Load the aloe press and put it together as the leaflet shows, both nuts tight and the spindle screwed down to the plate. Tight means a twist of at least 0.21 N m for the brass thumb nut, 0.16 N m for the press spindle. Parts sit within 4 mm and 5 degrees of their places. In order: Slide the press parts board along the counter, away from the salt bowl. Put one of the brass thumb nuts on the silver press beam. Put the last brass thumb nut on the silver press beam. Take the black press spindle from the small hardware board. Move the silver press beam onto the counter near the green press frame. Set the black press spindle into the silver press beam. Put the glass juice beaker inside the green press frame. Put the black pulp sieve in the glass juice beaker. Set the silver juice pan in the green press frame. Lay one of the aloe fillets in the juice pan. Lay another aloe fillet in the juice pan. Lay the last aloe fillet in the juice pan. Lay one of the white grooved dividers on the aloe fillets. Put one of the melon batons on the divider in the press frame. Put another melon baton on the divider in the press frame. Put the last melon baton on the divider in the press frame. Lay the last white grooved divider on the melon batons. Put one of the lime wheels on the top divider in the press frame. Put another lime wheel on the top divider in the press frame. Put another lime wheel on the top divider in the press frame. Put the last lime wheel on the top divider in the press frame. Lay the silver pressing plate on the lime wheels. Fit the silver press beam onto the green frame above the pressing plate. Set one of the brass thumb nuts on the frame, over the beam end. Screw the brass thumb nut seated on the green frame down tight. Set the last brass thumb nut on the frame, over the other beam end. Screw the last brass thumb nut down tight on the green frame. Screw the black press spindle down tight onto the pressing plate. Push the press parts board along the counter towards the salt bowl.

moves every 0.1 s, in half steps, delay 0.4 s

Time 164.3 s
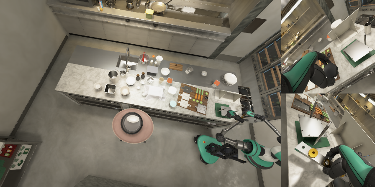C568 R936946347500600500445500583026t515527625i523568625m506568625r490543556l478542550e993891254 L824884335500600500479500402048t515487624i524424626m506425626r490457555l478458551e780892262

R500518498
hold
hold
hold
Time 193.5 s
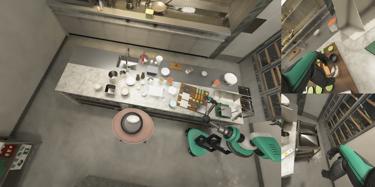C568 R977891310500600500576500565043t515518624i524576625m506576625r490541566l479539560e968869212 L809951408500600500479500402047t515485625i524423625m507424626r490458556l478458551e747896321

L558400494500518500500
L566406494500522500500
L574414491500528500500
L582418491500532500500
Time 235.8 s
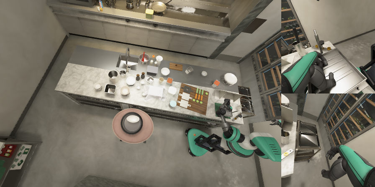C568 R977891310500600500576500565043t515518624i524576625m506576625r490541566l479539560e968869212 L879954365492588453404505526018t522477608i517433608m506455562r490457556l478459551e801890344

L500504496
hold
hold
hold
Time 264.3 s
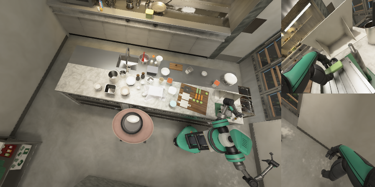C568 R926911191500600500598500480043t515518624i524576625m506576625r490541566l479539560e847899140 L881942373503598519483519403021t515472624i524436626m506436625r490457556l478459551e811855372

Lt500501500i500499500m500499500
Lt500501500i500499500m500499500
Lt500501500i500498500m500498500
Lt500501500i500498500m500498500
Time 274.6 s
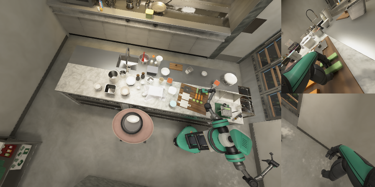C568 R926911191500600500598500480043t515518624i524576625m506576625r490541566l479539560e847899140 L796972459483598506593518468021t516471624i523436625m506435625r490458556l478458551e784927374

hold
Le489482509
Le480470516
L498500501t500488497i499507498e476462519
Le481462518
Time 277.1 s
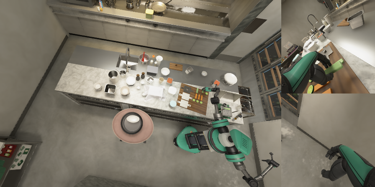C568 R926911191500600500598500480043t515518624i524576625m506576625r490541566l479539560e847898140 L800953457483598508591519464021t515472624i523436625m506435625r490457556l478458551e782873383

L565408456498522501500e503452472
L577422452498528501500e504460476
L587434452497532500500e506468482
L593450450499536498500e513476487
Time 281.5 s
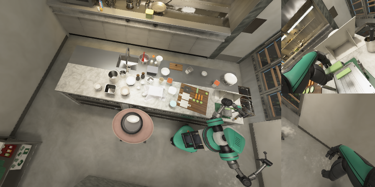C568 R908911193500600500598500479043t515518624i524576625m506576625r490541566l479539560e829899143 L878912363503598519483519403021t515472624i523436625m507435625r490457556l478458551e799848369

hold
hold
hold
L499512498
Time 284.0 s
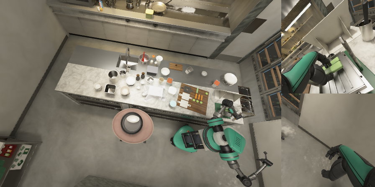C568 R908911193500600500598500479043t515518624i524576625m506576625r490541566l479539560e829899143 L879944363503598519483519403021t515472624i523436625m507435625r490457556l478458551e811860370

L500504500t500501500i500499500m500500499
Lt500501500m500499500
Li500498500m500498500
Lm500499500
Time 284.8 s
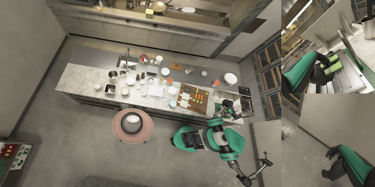C568 R908911193500600500598500479043t515518624i524576625m506576625r490541566l479539560e829899143 L878949363503598518488518402026t515474624i524434626m507433625r490457556l478458551e812862369

L500430500
L500414500i500499500r500501502l500501501
L500396500r500502506l501502505
L498390504t500502500i500497500m500498500l500501504
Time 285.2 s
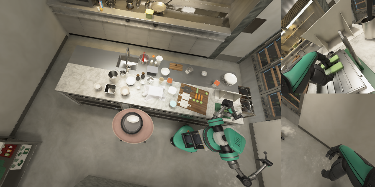C568 R909911193500600500598500479043t515518624i524576625m506576625r490541566l479539560e829899143 L878948363503598518488518402026t515474624i524433626m507433625r490457556l478458551e812862369

L494390518500496500500t500503500m500497500l500501502
L489400540498490501500r500500502l500500502
L481422566498482501500r500500502
L473444588501476502500r500500502e461506521
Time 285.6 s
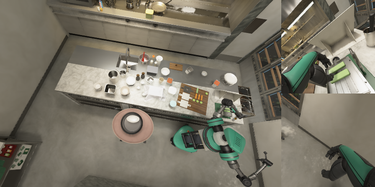C568 R908911193500600500598500479043t515518624i524576625m506576625r490541566l479539560e829899143 L878929363504598518487518402026t515474624i524432626m507433625r490459560l479460554e806856370

L465462600501472502500r500500502l500500502
L459472602501470502500r500500502
L451478599502470499500r500500502
L442484593503472500500l501500501e454502514
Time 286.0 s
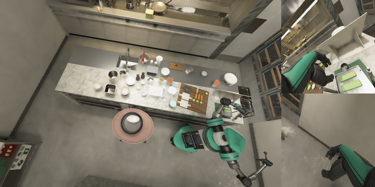C568 R908911193500600500598500479043t515518624i524576625m506576625r490541566l479539560e829899143 L876911370502598517493517402031t515476624i524430626m507430625r490460563l478460557e797851372

L431492589501472502500e451492506
L424494584501472502500l501501501e450486502
L420500580501472502500e448492503
L420502580501472502500e452490500
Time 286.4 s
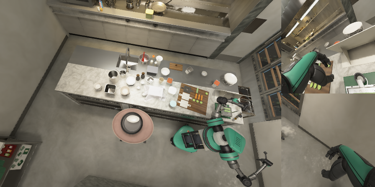C568 R909911193500600500598500479043t515518624i524576625m506576625r490541566l479539560e829899143 L867905392498599517515517403031t515476624i524430626m507430625r490460566l478460559e789854377

L419508578501472502500e456498502
L418512576501472502500e460494499
L415524573501470502500e464502500
L416530571501470502500
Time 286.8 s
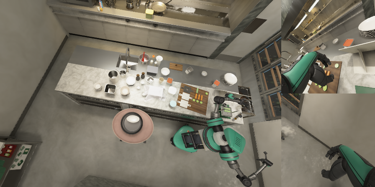C568 R908911193500600500598500479043t515518624i524576625m506576625r490541566l479539560e829899143 L852904409495598517533517407031t515476624i524430626m507430625r490460566l479461560e779853378

L417540566501470502500
L418546564503470503500
L418554558501470502500
L419560555501472502500
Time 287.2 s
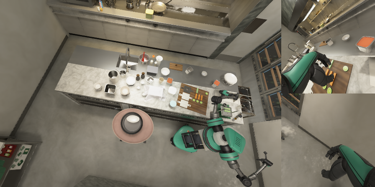C568 R908911193500600500598500479043t515518624i524576625m506576625r490541566l479539560e829899143 L835907425491599515551517416031t515476624i524430626m507430625r490460566l479461560e770853378

L420564551501472502500
L420564551501472502500e493518508
L425564553501472502500
L426566555501472502500
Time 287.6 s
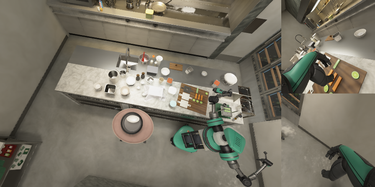C568 R908911193500600500598500479043t515518624i524576625m506576625r490541566l479539560e829899143 L818917437488599513567517428031t515476624i524430626m507430625r490460566l479461560e764858381

L430570556501470502500
L434568558501470502500
L443564556501472502500
L449556551501476502500
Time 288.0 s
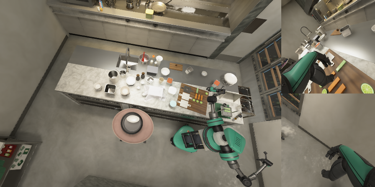C568 R908911193500600500598500479043t515518624i524576625m506576625r490541566l479539560e829899143 L803930448485598510580518442031t515476624i524430626m507430625r490460566l479461560e762863383

L462544539503482500500
L472530525503486500500
L486514511
L494506505
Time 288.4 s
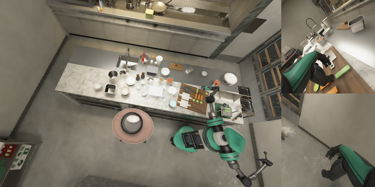C568 R908911193500600500598500479043t515518624i524576625m506576625r490541566l479539560e829899143 L791942458483598507589518457031t515476624i524430626m507430625r490460566l479461560e764875386

hold
L500500500500500500500
hold
hold
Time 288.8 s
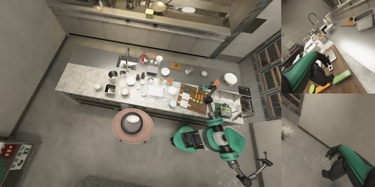C568 R908911193500600500598500479043t515518624i524576625m506576625r490541566l479539560e829899143 L785949464483598506593518467031t515476624i524430626m507430625r490460566l479461560e764887388

B502497501
B503496501
hold
hold
hold
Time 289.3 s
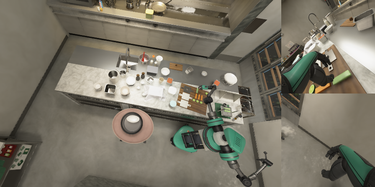C568 R908911193500600500598500479043t515518624i524576625m506576625r490541566l479539560e829899143 L785949464482598506593519467031t515476624i524430626m507430625r490460566l479461560e764888388

L497502503
L498500501
hold
hold
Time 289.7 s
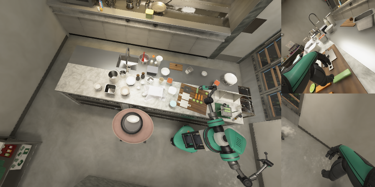C568 R910912192500600500598501479043t515518624i524576625m506576625r490541566l479539560e830899143 L786949463482598506593519467031t515476624i524430626m507430625r490460566l479461560e765888387

hold
hold
hold
L499516506
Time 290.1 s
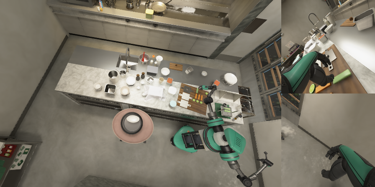C568 R909911193500600500598500479043t515518624i524576625m506576625r490541566l479539560e830899143 L786949463482598506593519467031t515476624i524430626m507430625r490460566l479461560e765887387

L501534507
L502558506e508574494
L502566506
L503558503
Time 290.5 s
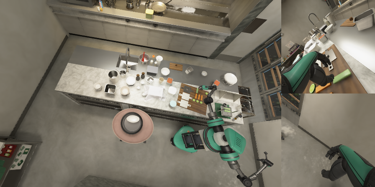C568 R909911193500600500598500479043t515518624i524576625m506576625r490541566l479539560e830899143 L786949463482598506593519467031t515476624i524430626m507430625r490460566l479461560e765887387

L502542499
L502520499
hold
L498500501
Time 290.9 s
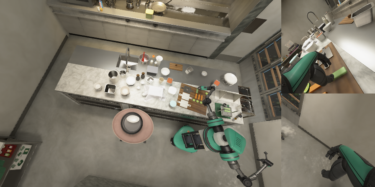C568 R909911193500600500598500479043t515518624i524576625m506576625r490541566l479539560e830899143 L786960464483598506593518467031t515476624i524430626m507430625r490460566l479461560e767900386

hold
hold
hold
L496510495
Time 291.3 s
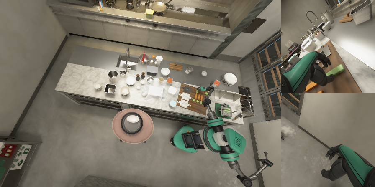C568 R909911193500600500598500479043t515518624i524576625m506576625r490541566l479539560e830899143 L786964464483598506593518467031t515476624i524430626m507430625r490460566l479461560e768905385

L494522492501500502500
L494530492
L496528495
L497526497
L502522499
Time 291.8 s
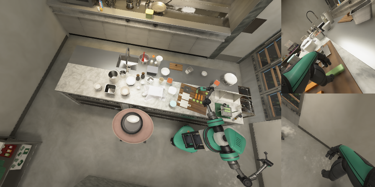C568 R910911193500600500598500479043t515518624i524576625m506576625r490541566l479539560e830899143 L785966464482598506593519467031t515476624i524430626m507430625r490460566l479461560e768905385

L502514499
hold
hold
Lt500499500i500504499m500503500
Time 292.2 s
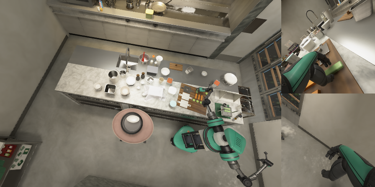C568 R909911193500600500598500479043t515518624i524576625m506576625r490541566l479539560e830899143 L785971463482598506593519467031t515476624i524430626m507430625r490460566l479461560e768907385

Lt500496500i500506499m500505500
Lm500505500
Li500504500m500505500
Lt500499500i500499500m500501500
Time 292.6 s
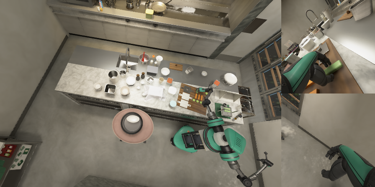C568 R909911193500600500598500479043t515518624i524576625m506576625r490541566l479539560e830899143 L785972463482598507593519467031t515476624i524430626m507430625r490460566l479461560e768908385

Lt500494499i499501500m499502499r500500498l500500499
Lt500489498i499504499m499504498r500500497l500500497
L498502501t501488497i499505499m500506498r500500497l501500497
Lt501488497i499507499m500507498r500500497
Lt501488497r500500497l501499497
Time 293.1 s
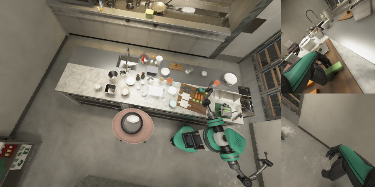C568 R910911193500600500598500479043t515518624i524576625m506576625r490541566l479539560e830899143 L785972463482598507593519467024t515474624i524435625m507435626r490460566l479461560e768908385

Lr500500497
Li500506498r500500497l500500498
Lr500499497l500500498
hold
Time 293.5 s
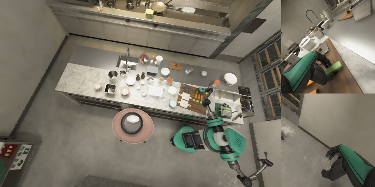C568 R910911193500600500598500479043t515518624i524576625m506576625r490541566l479539560e830899143 L785972463482598507593519467022t515472624i523436626m506435625r490460562l479461556e769908385

hold
Lr500499498l500499499e501522494
Le501538489
Le503546485
Lr499499499l500499499e507546484
Le513546482
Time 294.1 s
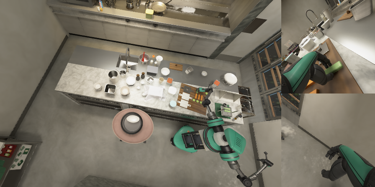C568 R909911193500600500598500479043t515518624i524576625m506576625r490541566l479539560e830899143 L785972463482598507593519467021t515472624i524436625m506435625r490459558l479460553e769908385

Le518544481
Le522542480
Le525540480
L502500499e529538479
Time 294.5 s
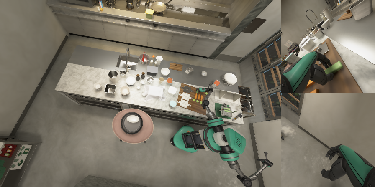C568 R909911193500600500598500479043t515518624i524576625m506576625r490541566l479539560e830899143 L785972463482598506593519467021t515472624i524436625m506435625r490458557l478459552e769916382

Le534534478
Le538530480
Le541524480
Le543522481
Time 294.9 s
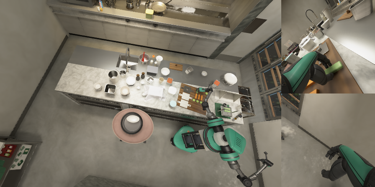C568 R909911193500600500598500479043t515518624i524576625m506576625r490541566l479539560e830898143 L785972463482598506593519467021t515472624i524436625m506435625r490458556l478458551e773924378

Le539516484
hold
hold
hold
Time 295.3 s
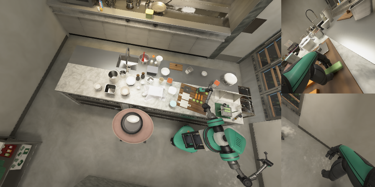C568 R909911193500600500598500479043t515518624i524576625m506576625r490541566l479539560e830898143 L785972463483598506593519467021t515472624i524436625m506435625r490458556l478458551e780930374

L500482500
L502458499
L508430494500502500500
L516414485500506500500
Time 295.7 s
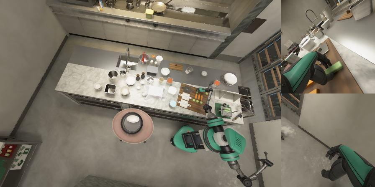C568 R910911193500600500598500479043t515518624i524576625m506576625r490541566l479539560e830899143 L785972463482598506593519468021t515472624i524436625m506435625r490458556l478458551e785932372

L531410465500516500500
L546414448498524501500
L555420441498528501500e515532470
L561420441498528501500e544526465
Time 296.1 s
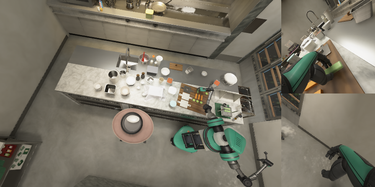C568 R909911193500600500598500479043t515518624i524576625m506576625r490541566l479539560e830899143 L785965463482598507592519467021t515472624i524436625m506435625r490458556l478458551e784932372

L566422442497528500500e565520463
L569422445497528500500e574508464
L572424450500526500500e582498465
L575424453500526500500e588486463
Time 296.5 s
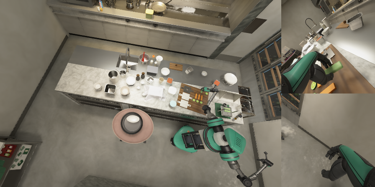C568 R909911193500600500598500479043t515518624i524576625m506576625r490541566l479539560e830899143 L793948454483598510587520454021t515472624i524436625m506435625r490458556l478458551e784937368

L578426453498526501500e593478459
L579426455498526501500e595468455
L579430452500526500500e592464449
L578434447500528500500e589460439
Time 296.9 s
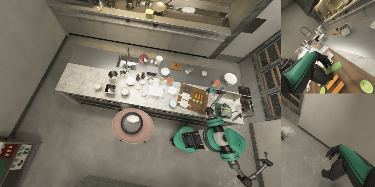C568 R910911193500600500598500479043t515518624i524576625m506576625r490541566l479539560e830899143 L807932443485598512576519438021t515472624i524436625m506435625r490458556l478458551e798939361

L581442441500528500500e582460429
L581448435500528500500e561468438
L579458429500528500500e538482449
L578468425500528500500
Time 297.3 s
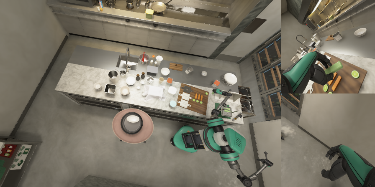C568 R910911193500600500598500479043t515518624i524576625m506576625r490541566l479539560e830899143 L822918434487598515564519425021t515472624i524436625m506435625r490458556l478458551e816933352

L577478420500528500500
L576486416497528500500
L574494413497528500500
L572498411499528498500e503512459
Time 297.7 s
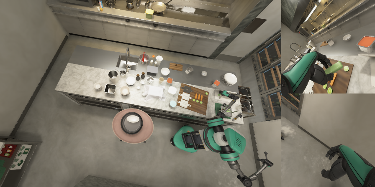C568 R910911193500600500598500479043t515518624i524576625m506576625r490541566l479539560e830898143 L839907421490598517548519414021t515472624i524436625m506435625r490458556l478458551e829927340

L568504409500528500500e494520474
L564506407500528500500e488522489
L559510404497528500500e489522483
L551514400497528500500
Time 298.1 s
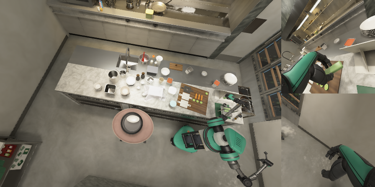C568 R910911193500600500598500479043t515518624i524576625m506576625r490541566l479539560e830898143 L854904405494598518530519407021t515472624i524436625m506435625r490458556l478458551e833927330

L540520396497528500500
L532524393499528498500
L522524400499526498500
L517522412500522500500
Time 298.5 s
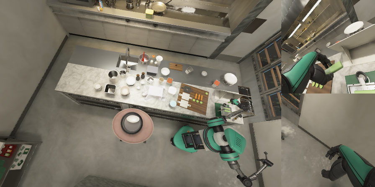C568 R909911193500600500598500479043t515518624i524576625m506576625r490541566l479539560e830899143 L868905386497598519511520403021t515472624i524436625m506436625r490458556l478458551e831931325

L514516435498518501500
L511512456498512501500
L505506478
hold
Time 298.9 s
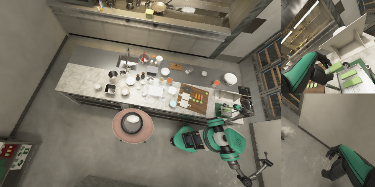C568 R910911193500600500598500479043t515518624i524576625m506576625r490541566l479539560e830899143 L875909365501598519493519402021t515472624i524436625m506436625r490458556l478458551e828937314

hold
L500500500
hold
hold
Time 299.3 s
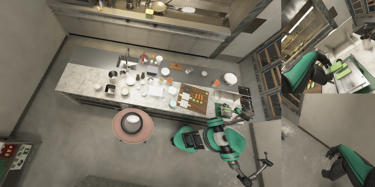C568 R909911193500600500598500479043t515518624i524576625m506576625r490541566l479539560e830899143 L877912355503598519484519403021t515472624i524436625m506436625r490458556l478458551e825939308

hold
Le499498486
Le499494467
Le501490453
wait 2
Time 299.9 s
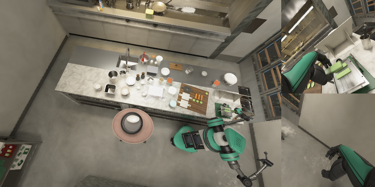C568 R910911193500600500598500479043t515518624i524576625m506576625r490541566l479539560e830899143 L877912355502598519484519403021t515472624i524436625m506436625r490458556l478458551e825939308

L498498501
hold
hold
hold
